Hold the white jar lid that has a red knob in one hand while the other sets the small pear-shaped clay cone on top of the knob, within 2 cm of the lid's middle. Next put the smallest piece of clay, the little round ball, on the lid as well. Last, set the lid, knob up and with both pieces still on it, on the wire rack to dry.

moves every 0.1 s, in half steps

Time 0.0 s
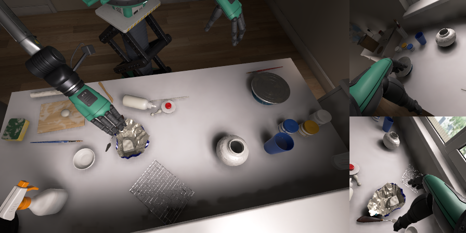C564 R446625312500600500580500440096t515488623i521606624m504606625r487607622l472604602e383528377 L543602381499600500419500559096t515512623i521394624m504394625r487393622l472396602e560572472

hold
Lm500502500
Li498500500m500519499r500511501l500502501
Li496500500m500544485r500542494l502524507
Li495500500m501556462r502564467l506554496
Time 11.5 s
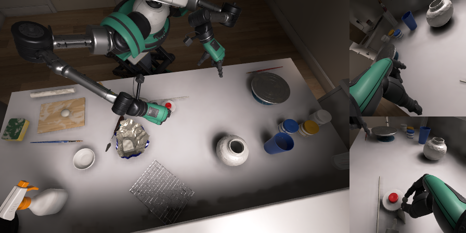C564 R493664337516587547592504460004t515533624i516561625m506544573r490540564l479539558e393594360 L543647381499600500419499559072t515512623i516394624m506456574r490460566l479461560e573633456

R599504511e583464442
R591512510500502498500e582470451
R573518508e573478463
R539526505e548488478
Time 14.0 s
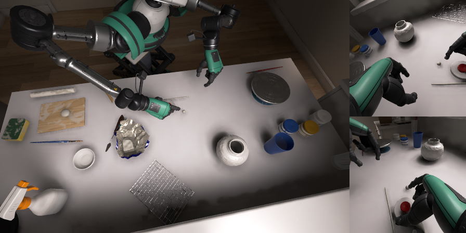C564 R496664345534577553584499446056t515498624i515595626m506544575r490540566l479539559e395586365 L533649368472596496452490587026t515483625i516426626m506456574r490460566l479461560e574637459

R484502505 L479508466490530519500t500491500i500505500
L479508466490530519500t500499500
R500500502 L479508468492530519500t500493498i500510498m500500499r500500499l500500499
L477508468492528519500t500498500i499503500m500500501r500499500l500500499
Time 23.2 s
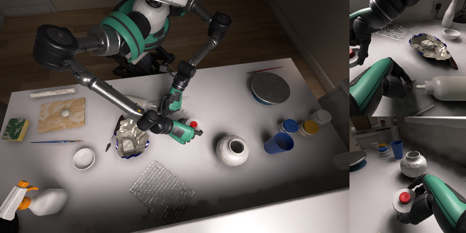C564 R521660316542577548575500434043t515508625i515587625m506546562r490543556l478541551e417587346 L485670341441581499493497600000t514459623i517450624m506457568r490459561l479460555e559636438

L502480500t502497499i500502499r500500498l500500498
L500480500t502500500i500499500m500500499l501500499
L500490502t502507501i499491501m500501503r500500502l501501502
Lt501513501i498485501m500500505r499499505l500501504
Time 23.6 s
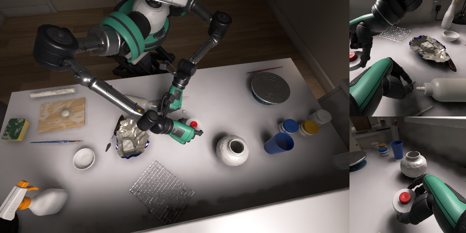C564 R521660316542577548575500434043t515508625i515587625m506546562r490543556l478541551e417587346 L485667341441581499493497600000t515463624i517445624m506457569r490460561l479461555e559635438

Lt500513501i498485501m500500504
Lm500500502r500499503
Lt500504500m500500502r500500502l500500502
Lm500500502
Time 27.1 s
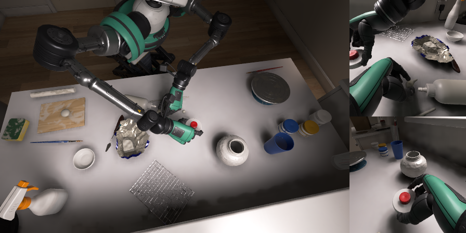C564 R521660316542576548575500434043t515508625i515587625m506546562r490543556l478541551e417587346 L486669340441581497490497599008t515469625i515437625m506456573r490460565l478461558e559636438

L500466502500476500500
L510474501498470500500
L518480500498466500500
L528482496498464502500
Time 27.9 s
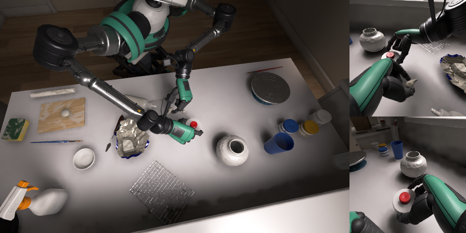C564 R521660316542576548575500434043t515508625i515587625m506546562r490543556l478541551e417587346 L501658337450580467442497581008t515469625i515437625m506456573r490460565l478461558e562627441

L571476484498464502500e507486507
L565478486498464502500
L555482489500464500500
L549484490500464500500
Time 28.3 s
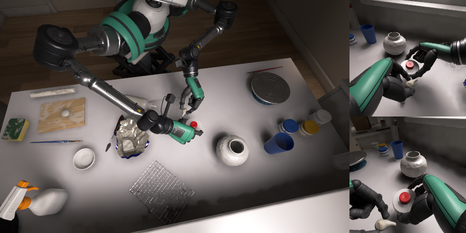C564 R521660316542577548575500434043t515508625i515587625m506546562r490543556l478541551e417587346 L514654333459579454422497563008t515469625i515437625m506456573r490460565l478461558e563624442

L547484488498464500500e491484493
L547484488498464500500e492470495
L545484488498466500500e487462491
L533490483500474500500e483474485
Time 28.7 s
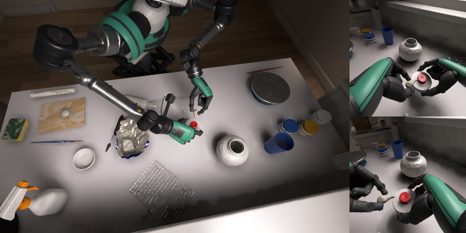C564 R521660316542577548575500434043t515508625i515587625m506546562r490543556l478541551e417587346 L525651330472578444409497541008t515469625i515437625m506456573r490460565l478461558e561619440

L516494477500482500500e478488480
L502502472
L494504472
L492502483
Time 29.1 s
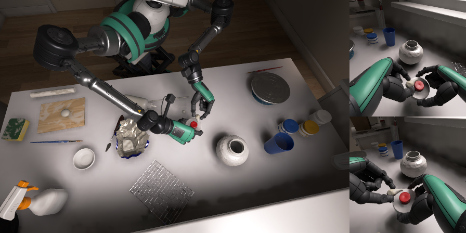C564 R521660316542576548575500434043t515508625i515587625m506546562r490543556l478541551e417587346 L525651324475578443407497536008t515469625i515437625m506456573r490460565l478461558e556618436

hold
hold
hold
L495500492
L490500483
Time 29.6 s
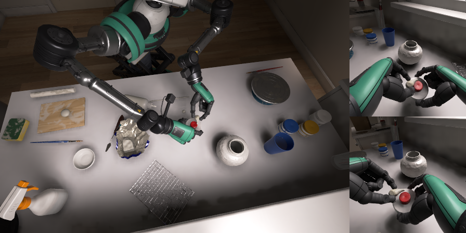C564 R521660316542577548575500434043t515508625i515587625m506546562r490543556l478541551e417587346 L525651323475578443407497536008t515469625i515437625m506456573r490460565l478461558e555618435

L486502477
L486502477
L490506483
L495508490
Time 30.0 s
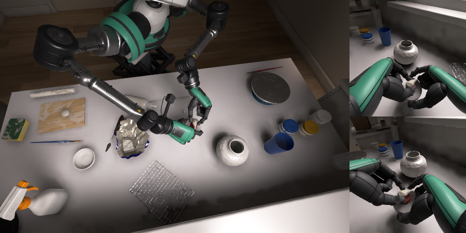C564 R521660316542577548575500434043t515508625i515587625m506546562r490543556l478541551e417587346 L522652319475578443407497536008t515469625i515437625m506456573r490460565l478461558e551619431

L498506496
L500502500
hold
Ll501499500
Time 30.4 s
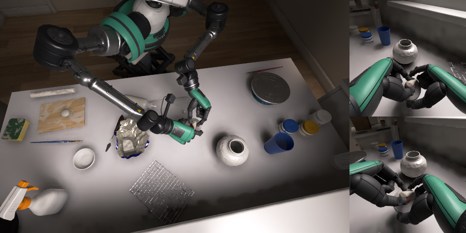C564 R521660316542577548575500434043t515508625i515587625m506546562r490543556l478541551e417587346 L522653318475578443407497536008t515469625i515437625m506456573r490460565l478461558e550620431

L502500500t500500499i500501500
Lt500502500i500498500m500500501r500500501l501500501
Lt500504500i500496500
hold
Lt500502500m500500501l500500501
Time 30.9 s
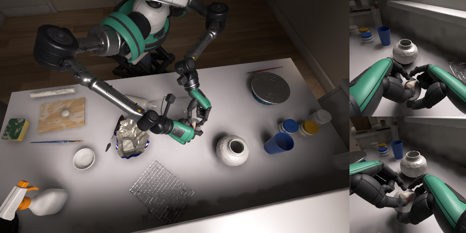C564 R521660316542576548575500434043t515508625i515587625m506546562r490543556l478541551e417587346 L522653318475578443407497536014t515474625i515434625m507456574r490460566l479461559e550620431

hold
hold
hold
L502462504500498500500e498478502
L503430508500500500500t501498499i500499500e501464506
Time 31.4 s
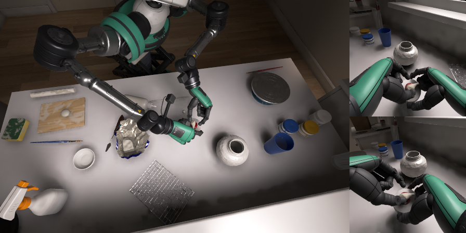C564 R521660316542576549575500434043t515508625i515587625m506546562r490543556l478541551e417587346 L523648319475578442407497536015t515474624i515433625m507456574r490460566l479461560e550618431

L497450514500506500500t500494499i500503499m500500499l500500499e509476511
L492496521502510500500t500499500i500501500m500501500l501500500
L487528533502518500500t500496499i500503499m500500499l500500499
L484546548504524498500t501491498i501508498m500500497r500500498l500500498
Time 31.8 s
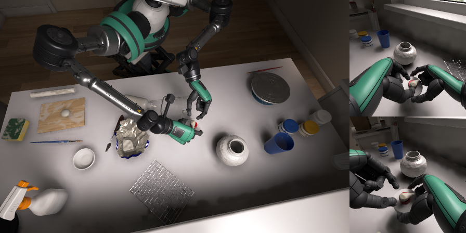C564 R521660316542576548575500434043t515508625i515587625m506546562r490543556l478541551e417587346 L521648324470579446411497545009t515470624i516436624m507456574r490460566l479461559e554616434

L479554560504528498500t500502501i500499501m499500500r500500501l500500501
L476558564504530498500r500500501l500500501e548522544
L479556556506532497500m500500502e540518541
L484550544506534497500i499498500e531518535
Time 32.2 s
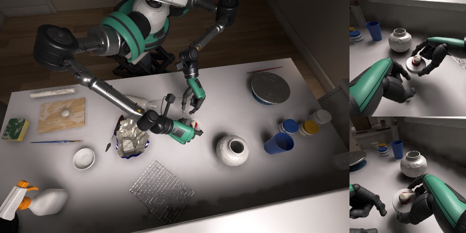C564 R521660316542576548575500434043t515508625i515587625m506546562r490543556l478541551e417587346 L516660337461581456423497564012t515473625i516434626m506456574r490460566l478461560e564621443

L489538529506532497500
L494530519504528498500
L497520508504520498500
L500514502502514500500
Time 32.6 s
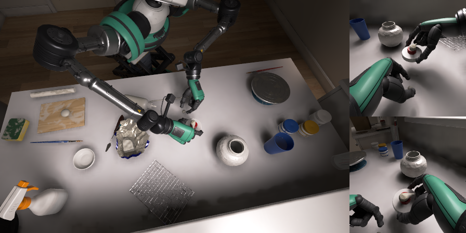C564 R521660316542577548575500434043t515508625i515587625m506546562r490543556l478541551e417587346 L514666341455583466436497576013t515473625i515434625m507456574r490460566l478461560e568624447

L500508500
hold
hold
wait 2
L498508502
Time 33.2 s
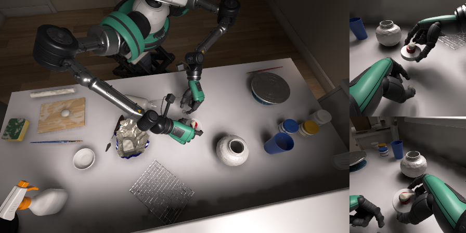C564 R521660316542577548575500434043t515508625i515587625m506546562r490543556l478541551e417586346 L515667341454583467437496578013t515473625i515434625m507456574r490460566l478461560e568625448

L496518502
L496522502
L496520502
L498512500
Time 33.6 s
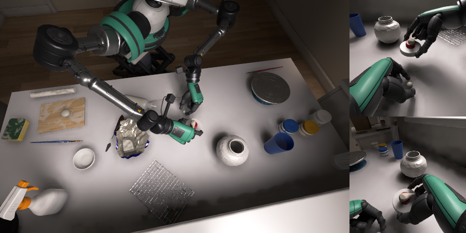C564 R521660316542577548575500434043t515508625i515587625m506546562r490543556l478541551e417587346 L514672341454583467437496578013t515473625i515434625m507456574r490460566l478461560e568628448

L500504500
hold
Lt500495499i500502500
Lt500493499i500505500
hold
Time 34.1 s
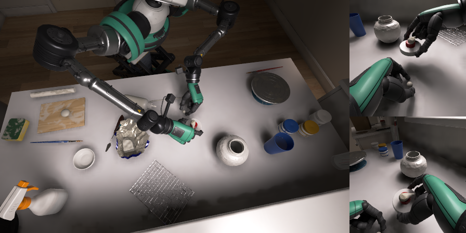C564 R521660316542577548575500434043t515508625i515587625m506546562r490543556l478541551e417586346 L514672341454583467437496578009t515470624i515435625m507456574r490460566l478461560e568628448

Lt500496500i501505500
Lt500501500i500501500r500500499
Lt500499500i500501500m500500499l500500499
Li500502500
Lr500500499
Lm500500499l501500499
Lt500498500i500502499
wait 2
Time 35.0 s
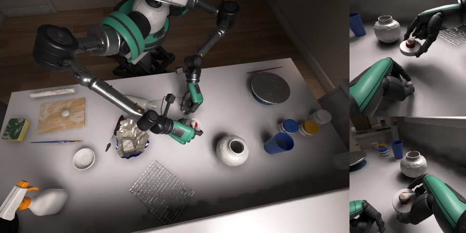C564 R521660316542577548575500434043t515508625i515587625m506546562r490543556l478541551e417587346 L514672341454583467437496578004t515467625i515440625m507456573r490460565l479461558e568628448

L502480500
L508462495e500474500
L528452481500498498500
L553450467500496500500
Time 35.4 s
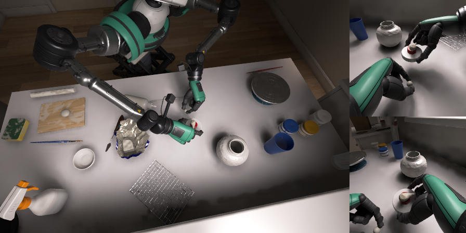C564 R521660316542576548575500434043t515508625i515587625m506546562r490543556l478541551e417587346 L517665339455583466436497577004t515467625i516440625m507456573r490460565l479461558e568624448

L571448458500494502500
L574450453498492502500
L556458455498492500500e486484483
L535470459e480484476
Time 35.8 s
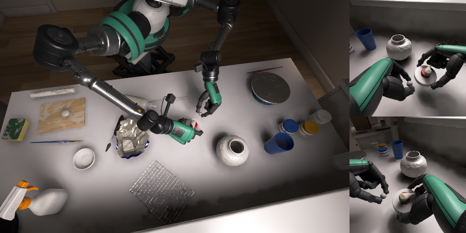C564 R521660316542577548575500434043t515508625i515587625m506546562r490543556l478541551e417587346 L530656331455582464433496574004t515467625i516440625m507456573r490460565l479461558e566621446

L505486465
L486496473
L485504487
hold
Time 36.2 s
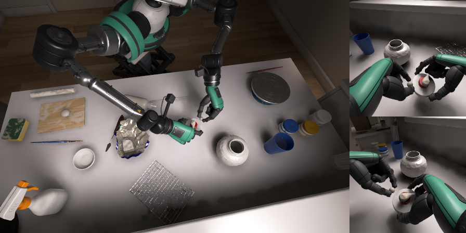C564 R521660316542576548575500434043t515508625i515587625m506546562r490543556l478541551e417587346 L530654324456582464433496574004t515467625i516440625m507456573r490460565l479461558e562621441

L500498500498498500500
L500498500
hold
L496500500
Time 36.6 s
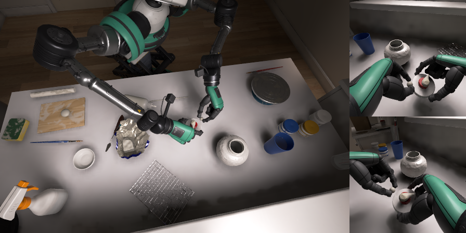C564 R521660316542577548575500434043t515508625i515587625m506546562r490543556l478541551e417586346 L530654324456582463432497573004t515467625i516440625m507456573r490460565l479461558e562621441

L490500497
L481500494
L481504492
L485506493
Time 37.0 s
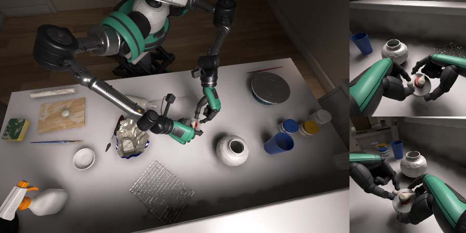C564 R521660316542576548575500434043t515508625i515587625m506546562r490543556l478541551e417586346 L527654323456582463432497573004t515467625i516440625m507456573r490460565l479461558e560621439

L494506497
L498504498
hold
hold
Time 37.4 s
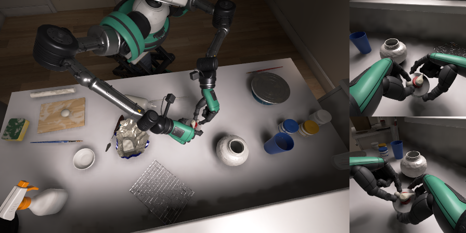C564 R521660316542577548575500434043t515508625i515587625m506546562r490543556l478541551e417586346 L526655322456582463432497573004t515467625i516440625m507456573r490460565l479461558e560621439

Lt500499500i500501500
Lt500501500i500499500m500500501r500500501l500500501
Lt500503500i500497500
hold
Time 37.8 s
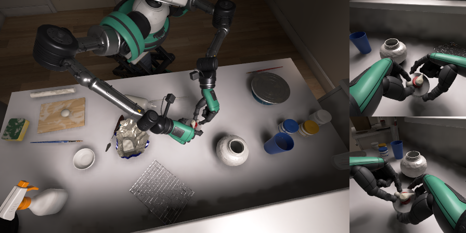C564 R521660316542577548575500434043t515508625i515587625m506546562r490543556l478541551e417586346 L526655322456582463432497573005t515468625i516439625m507456573r490460565l479461559e560621439

Lm500500501l500500501
hold
hold
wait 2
L502460504
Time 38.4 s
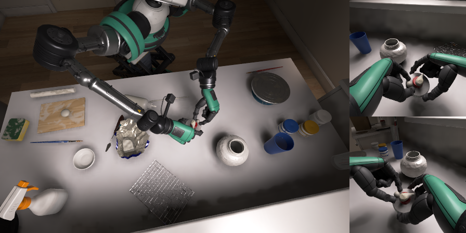C564 R521660316542577548575500434043t515508625i515587625m506546562r490543556l478541551e417586346 L526655322456582463432496573008t515470625i516437625m507456574r490460566l479461560e560621439

L507428507e500464504
L511438515
L518472522
L531484535
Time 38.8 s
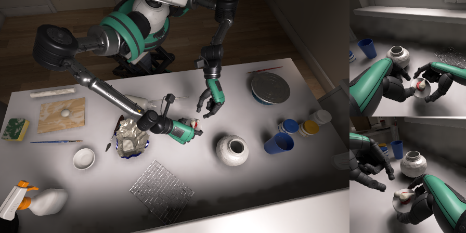C564 R521660316542576548575500434043t515508625i515587625m506546562r490543556l478541551e417587346 L530644326456582463432497573008t515470625i516437625m507456574r490460566l479461560e562616441

L542480548
L547478554
L543480550e532492549
L531486537
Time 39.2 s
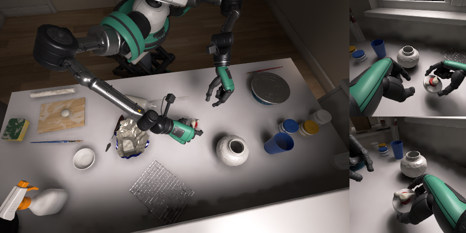C564 R521660316542576548575500434043t515508625i515587625m506546562r490543556l478541551e417587346 L539640336456582462432497573008t515470625i516437625m507456574r490460566l479461560e570615452

L520490524
L511496513
hold
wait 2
R498498500502500500500
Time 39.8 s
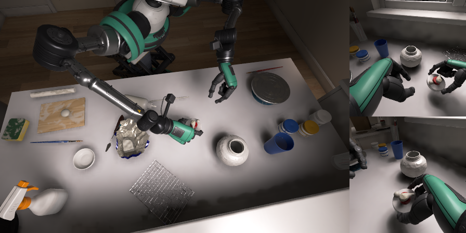C564 R521660316542576548575500434043t515508625i515587625m506546562r490543556l478541551e417586346 L541639339456582463432497573008t515470625i516437625m507456574r490460566l479461560e572615455

R498500498502500498500
R495500492502502498500
R493500487
R486498481502504500500
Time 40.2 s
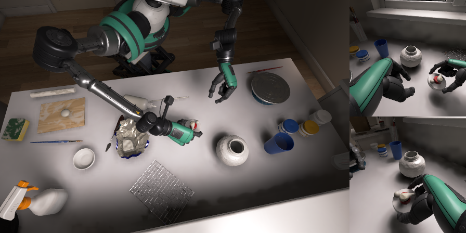C564 R520660314544575549575500434043t515508625i515587625m506546562r490543556l478541551e417588346 L541639339456582463432497573008t515470625i516437625m507456574r490460566l479461560e572615455

R482500474500506500500
R477498464500508500500
R474500458500510500500
R470498450500512500500
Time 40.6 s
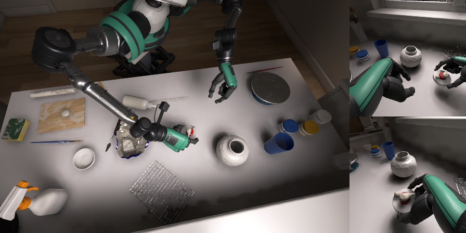C564 R515660307546575547571500429043t515508625i515587625m506546562r490543556l478541551e415588346 L541639339456582463432497573008t515470625i516437625m507456574r490460566l479461560e572615455

R463498443500514500500
R458498433498514502500
R456500430498516502500
R451502424496518502500
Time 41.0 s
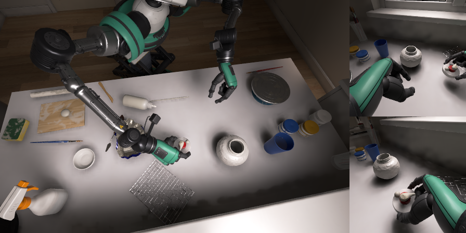C564 R508660295550576542564500423043t515508625i515587625m506546562r490543556l478541551e414589346 L541639339456582463432497573008t515470625i516437625m507456574r490460566l479461560e572615455

R451502422496518502500
R451504424496516502500
R453506428496516502500e497520490
R458508433498516502500
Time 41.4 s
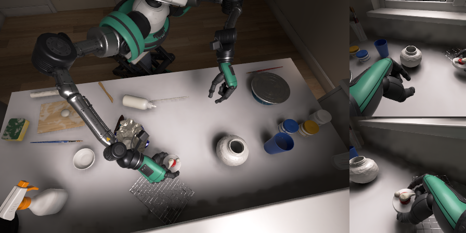C564 R496661276554578533553499415043t515508625i515587625m506546562r490543556l478541551e413592344 L541639339456582463432497573008t515470625i516437625m507456574r490460566l479461560e572615455

R462508439500514500500
R467508449500512500500
R472510456498510500500
R477508464498510500500
